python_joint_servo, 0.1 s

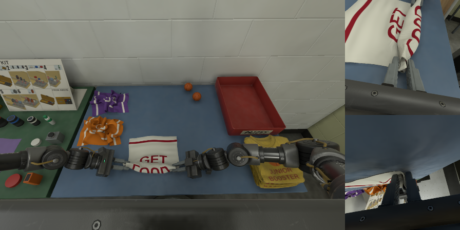R joints 41 37 -97 109 -15 -8 -144, 309 -13 817, -2 83 -56, -100 -3 0, 14. L joints 46 62 -104 106 -11 17 -151, 320 220 818, 2 -83 -56, -100 -3 0, 16. Torso joints 823. Base. Head 0 54. Camera 123 0 1509, 58 0 -81, 0 -100 0
right.servo_j([0.714, 0.648, -1.697, 1.900, -0.269, -0.138, -2.514])
right.gripper.move(0.014)
left.servo_j([0.797, 1.077, -1.816, 1.848, -0.198, 0.297, -2.629])
left.gripper.move(0.016)
torso.move(0.823)
base.move(0.000, 0.000, 0.000)
head.move(-0.001, 0.949)

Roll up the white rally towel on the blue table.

right.gripper.move(0.007)
left.servo_j([0.800, 1.077, -1.816, 1.854, -0.204, 0.285, -2.627])
left.gripper.move(0.008)
head.move(-0.002, 0.949)
